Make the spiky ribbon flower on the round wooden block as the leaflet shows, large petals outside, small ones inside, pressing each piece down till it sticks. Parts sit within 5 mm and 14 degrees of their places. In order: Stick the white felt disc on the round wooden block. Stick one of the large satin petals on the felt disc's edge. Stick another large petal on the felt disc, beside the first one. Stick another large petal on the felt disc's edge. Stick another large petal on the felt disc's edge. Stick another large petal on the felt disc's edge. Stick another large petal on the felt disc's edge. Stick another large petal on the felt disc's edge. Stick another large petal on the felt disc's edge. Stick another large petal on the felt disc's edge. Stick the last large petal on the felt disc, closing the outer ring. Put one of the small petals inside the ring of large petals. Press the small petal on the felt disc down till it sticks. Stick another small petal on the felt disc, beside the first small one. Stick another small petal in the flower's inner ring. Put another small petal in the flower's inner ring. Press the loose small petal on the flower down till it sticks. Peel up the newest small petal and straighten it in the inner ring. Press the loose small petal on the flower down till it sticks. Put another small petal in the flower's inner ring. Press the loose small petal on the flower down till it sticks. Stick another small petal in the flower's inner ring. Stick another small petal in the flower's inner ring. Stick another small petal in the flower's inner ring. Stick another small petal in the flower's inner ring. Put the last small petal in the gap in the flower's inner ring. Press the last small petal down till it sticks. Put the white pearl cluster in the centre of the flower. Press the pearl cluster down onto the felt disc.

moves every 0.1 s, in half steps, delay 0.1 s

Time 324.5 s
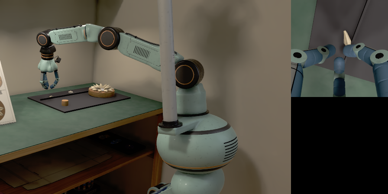C514 R389612687502598520560515421009t500486645i511506644m490505644e470541648

R505492479516520493500i507504504
R503498492507510496500m491506505
hold
R500500500
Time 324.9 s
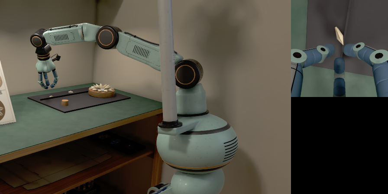C514 R390610683509595530550521416018t500483646i514508646m486508646e468540642

hold
R499502501
R498516513501494501500
R499530525503488500500
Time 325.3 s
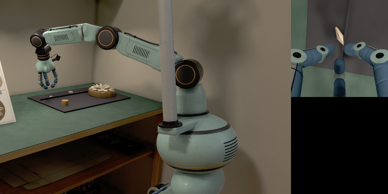C514 R390612684508595530551522417019t500483646i515508646m485509647e468540642

R501536530503484500500
R501538527503484500500
R500530517
R500526506
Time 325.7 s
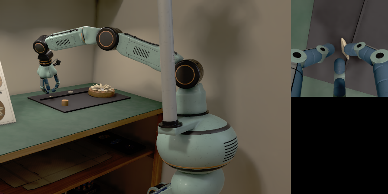C514 R390619690506594532559523423019t500483646i515508646m485509647e468542645

R499522501
R500522500
R500518500
R500512500
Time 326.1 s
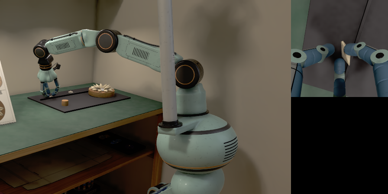C514 R390624690506594533559523423018t500483646i515508646m485509646e467545645

R500506500
hold
hold
Rt500505500i496498500m503498501
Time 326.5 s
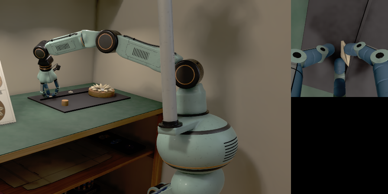C514 R390624690505594533559523423018t500483646i515508646m486508646e467545645

hold
Rt500505500i496498500
Rt500501499i497499498m502499499
Rt500501499i495498497m504498498
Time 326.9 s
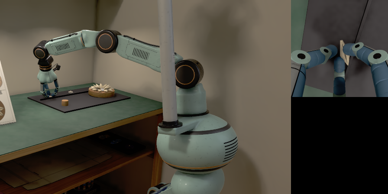C514 R390624689505594532559523423012t500488646i513507647m488507647e467545645

Rt500501499
Rt500501499m503499498
Rt500502499i496498498m503499498
Rm503499499
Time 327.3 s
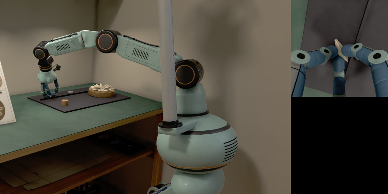C514 R390624690506594533559523423007t500489645i512506645m490505645e467545645

Ri496499499
hold
Rm502500499
hold
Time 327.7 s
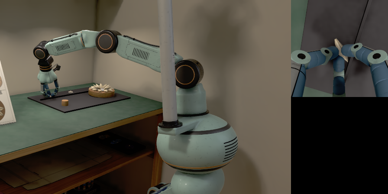C514 R390624690506594533559523423006t500490645i511505646m491504645e467545645

hold
hold
hold
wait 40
R500492500
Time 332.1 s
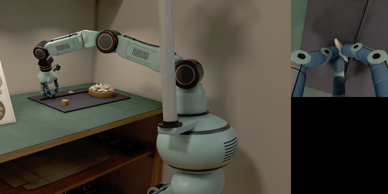C514 R390624690506594533559523423006t500490645i511505646m491504645e467545645

R500482500
R500478500
R503480497501498501500m501500500
R510480490504496507500
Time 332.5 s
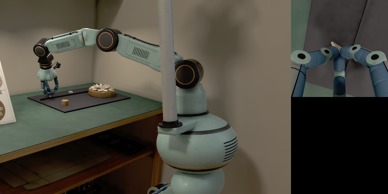C514 R390620690505594533560524423003t500490645i508505645m492504644e468541645

R520480484505494514500t500498501i501501501m498502502
R533486474508490520500t500500501i498499499m501500500
R543496467512486527500
R551504460516484532500t500502499
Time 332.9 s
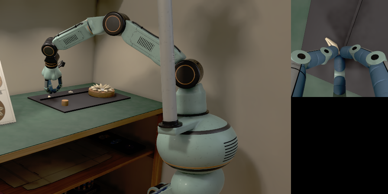C514 R395618686492592538560535429004t500489646i508505645m492505645e474525643

R553512457518484533500t500499500i501501501m499500501
R542514466513484529500t500501500i499499500m502499500
R526514475508488520500t500501500m502499499
R512518489504494510500
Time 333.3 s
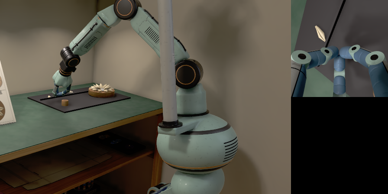C514 R404620678465581546557558442002t500490645i507504645m493504645e486506638

R503520497t500499500i501501500m500500501
R501520501t500498501i502502502m498501502
R501514501
R500508500
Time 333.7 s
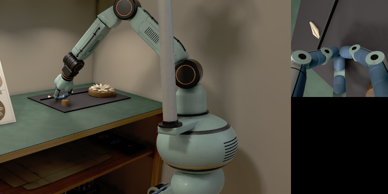C514 R405623677463581546557559443005t500489646i509505646m492505646e485508639

hold
hold
hold
R500472500
R500448500
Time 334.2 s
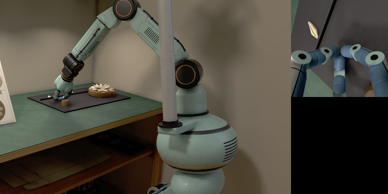C514 R405623677463581546557559443006t500489646i509506647m491505647e486507638

R501460501
R501486501
hold
hold
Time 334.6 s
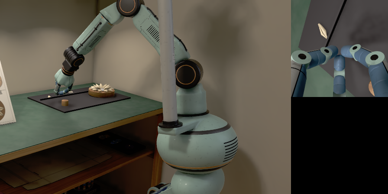C514 R405616678463581546557559443006t500489646i509506647m491505647e488504638

hold
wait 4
R494488503499500499500t500496500i504502500m495503500
R488476511496502498500
R471474528489506494500
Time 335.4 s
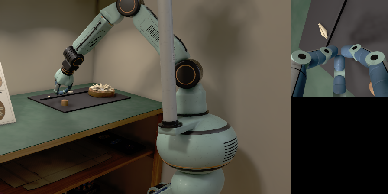C514 R404615678464581546557558442007t500488646i510506647m490506647e488504638

R452480545479512490500
R439494552472514485500
R438504551471514484500
R454506536476510487500
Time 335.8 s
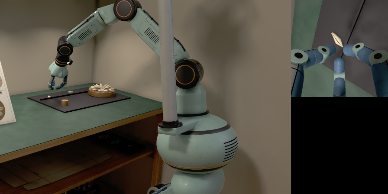C514 R394612687476591534556542428015t500485646i513508647m486508647e481516645

R473504521483508491500
R490500510492504497500
R497500503
hold
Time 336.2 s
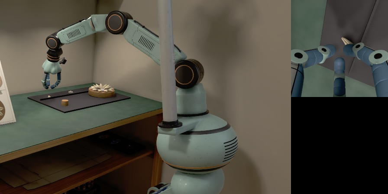C514 R389613691483595525554531422015t500485646i513508647m486508647e477524648

hold
R501534499
R501562499500498500500
R500556497
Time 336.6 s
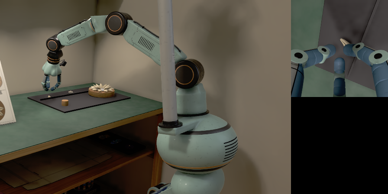C514 R389619691482595525555531422015t500485646i513508647m486508647e476526648

R499534499
R500518500
R500512500
R500508500
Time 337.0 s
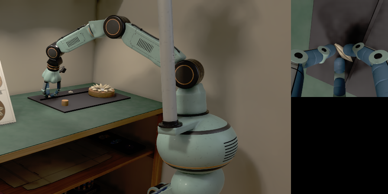C514 R389624691482595525555531423015t500485646i513508646m486508646e475529649

hold
hold
Rt500501500i499500500m501500500
Rt500503499i495498498m505498498
hold
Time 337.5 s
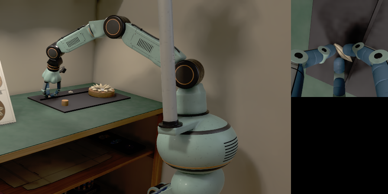C514 R389624691482595525555531423013t500486646i513506646m487507646e475529649

Rt500503499
hold
hold
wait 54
R500494500
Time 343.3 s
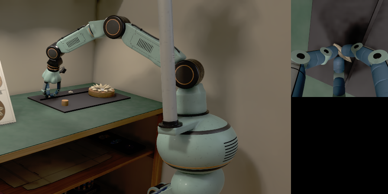C514 R389625691482595525555531423009t500489645i512505645m488506645e475529649

R501484501
R507476504m503499499
R517472509
R538468519490502498500
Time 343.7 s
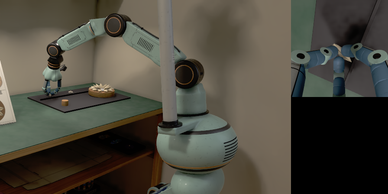C514 R390621691482595525555531422008t500489645i511505645m489505645e476527648

R557464531480504497500
R577462543472506494500
R592464550468506492500
R601466553466506491500
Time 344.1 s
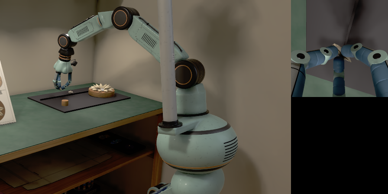C514 R407612699486599508553514416008t500489645i511505645m489505645e486517656

R603470554465506489500
R602476555465506489500
R603480556464506488500
R605486555461508488500
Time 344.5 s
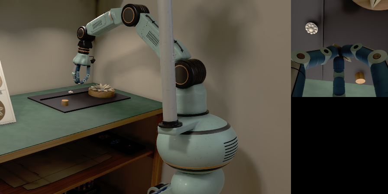C514 R429607710493598482549488413008t500489645i511505645m489505645e495516667

R601492553461508488500
R592500550462506486500
R580510543465506486500
R554520528472504488500
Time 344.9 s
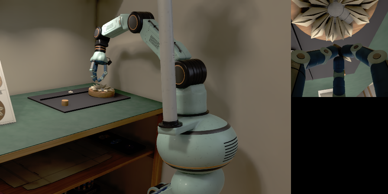C514 R449606720500590457541461418008t500489645i511505645m489505645e500526681

R531524515480502491500
R513516505489502494500
R504506502
hold
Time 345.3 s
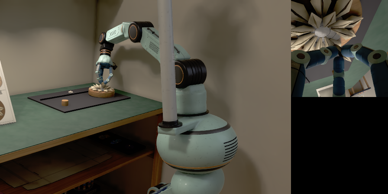C514 R453609722503585448538451422008t500489645i511505645m489505645e501535686

hold
hold
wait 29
R497510500500496497500
R496520501499492496500
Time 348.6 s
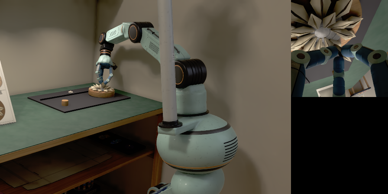C514 R453609722503586448538451422008t500489645i511505645m489505645e501535686

R496524501499494496500
R499520501
R501514499
R500510500
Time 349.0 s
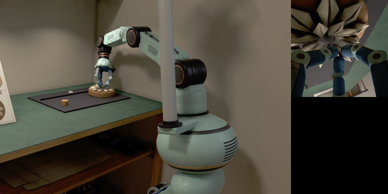C514 R453614722507585448540450423008t500489645i511505645m489505645e499541687

hold
hold
Ri497499499
hold
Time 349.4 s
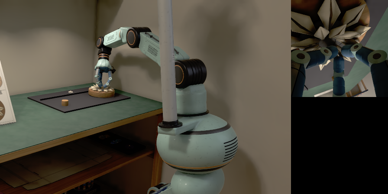C514 R453614722507585448540450423008t500489645i511505645m489505645e499541687

hold
hold
R500502500
hold
hold
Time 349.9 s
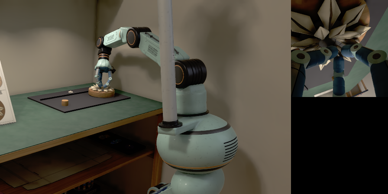C514 R453615722507585448540450423008t500489645i511505645m489505645e499541687

hold
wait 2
Rt500498501i499500500m501501500
Rt500496501i502502501m498502501
Rt500495501i503503501m497503501
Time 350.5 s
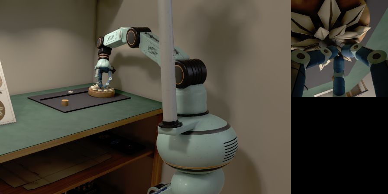C514 R453615722507585448540450423009t500488645i511505646m489506645e499541687

Rt500495501i504503501m496503501
Rt500495502i504503501
R502498496500502497500t500491501i508505501m492504501
R503488489502506490500t500491502i509506502m492504502
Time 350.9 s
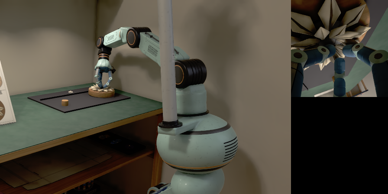C514 R453614722507585448540450423015t500484646i513507646m487508646e499541687

R506478480503512483500t500489501i512507501m489506501
R508476479503514480500t500495500i510506501m495503500
R508478482502514482500t500496500i505503500m496502500
R506486489500508489500i501500500
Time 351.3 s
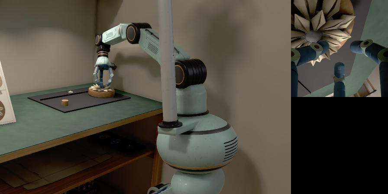C514 R454610719513585449527448419038t500473647i524514647m477513647e498536684

R502492496t500497500i501500500m497502500
hold
hold
hold
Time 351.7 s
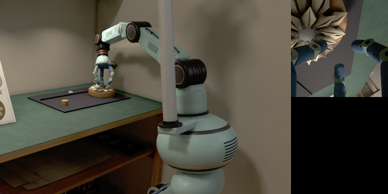C514 R455609718514585449523447418044t500470647i525515647m474515647e498534684

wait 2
R500506503
R498512504
R498512504
R499510501
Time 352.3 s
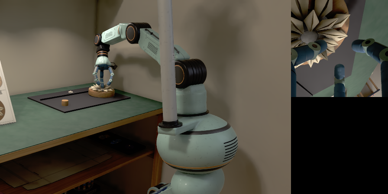C514 R454610718514585449523447419044t500470647i526515647m474515647e498536684

R500510500
R500510500
R501508501
R500508500t500499500
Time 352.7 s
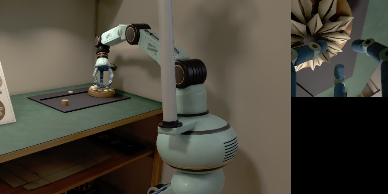C514 R454612719514585449523447418043t500471646i526515647m474515647e497537684

hold
R501506499
Rt500496501
hold
R500502497t500495502
R500494497
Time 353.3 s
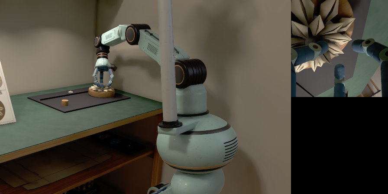C514 R454612719514585449523447418042t500472646i526515647m474515647e497537684

R500482497t500495502
R496474498
R492472500t500501500
R493484501t500502499
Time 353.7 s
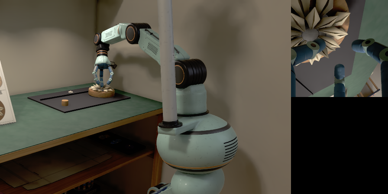C514 R453607718514585449523447418045t500468647i526515647m474515647e497536684

R497494500
hold
hold
R497492500506508497500t500506500i495497500m505497500
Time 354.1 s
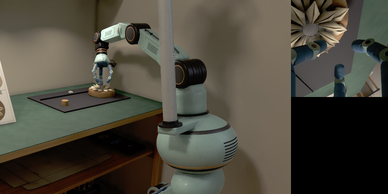C514 R453607718514585449523447418044t500470647i526515647m474515647e497536684

R490484498510516493500t500510500
R475480497517528489500t500505500i495497500m505497500
R456484497523538486500t500505500i495497500m505497500
R436492497529550484500t500503499i495497498m505497498
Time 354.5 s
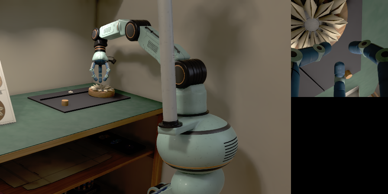C514 R447603718512590457502457410030t500477647i520511647m480512647e496531680

R422502494532556484500t500514495i484491492m516491492
R415512492533560488500t500504498i494497497m506496497
R415518492533562491500t500510496i487493494m513493494
R415522495531564492500t500494503i507504504m493504504
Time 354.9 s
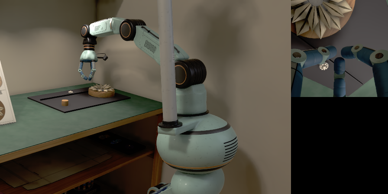C514 R432605717507596473464478410009t500486644i510506642m490506642e491532676

R418526495530564497500
R429528495528560501500m491505505
R444526496524552502500t500497501
R463524496517540503500i502501501
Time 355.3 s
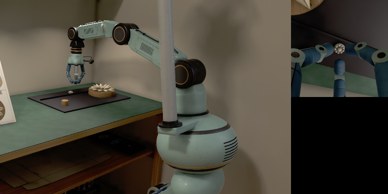C514 R414612717502600495423498436022t500481646i516509646m483510646e482538669

R479518498511526503500
R493508501506514503500
hold
R500500500501500501500
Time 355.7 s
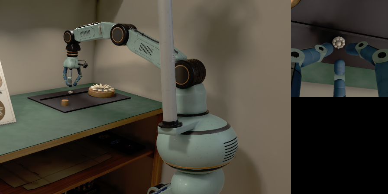C514 R411614717500600500416500446023t500480646i517510646m483510647e481537668

hold
hold
R500522503
R498540504
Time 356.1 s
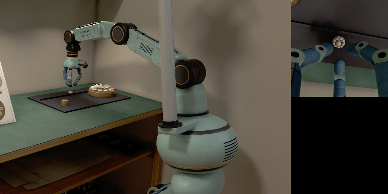C514 R411616717500600500416500446023t500480646i517510646m483510647e481537668

R498538504
R499524501
R500516500
R500510500
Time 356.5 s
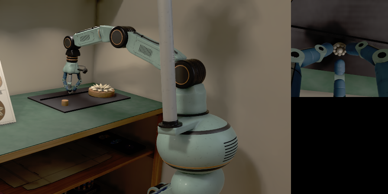C514 R411622717500600500416500446023t500480646i517510646m483510647e481541668

hold
hold
Rt500505500i496498500m504497500
hold
Rt500505500i496497500m505497500
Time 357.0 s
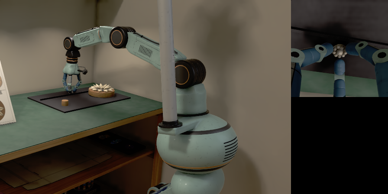C514 R411623717500600500416500446020t500483647i516509647m484509647e481541668

Rt500501499i499499499m502499499
Rt500504498i495497497m506497497
Ri495497497
Ri495497498
Rm504498498
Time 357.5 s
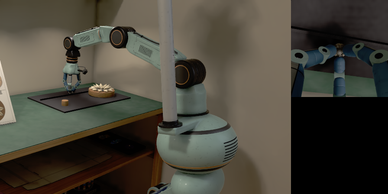C514 R411622717500600500416500446011t500487645i513507645m488506646e481541668

hold
hold
R501498501
R501494501
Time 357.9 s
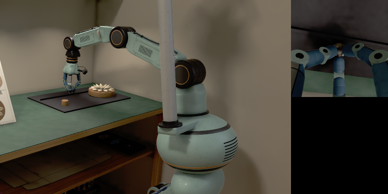C514 R411622717500600500416500446011t500487645i512506646m488506646e481541668

R500488500
R499484499
R500482500t500502499
R504482502
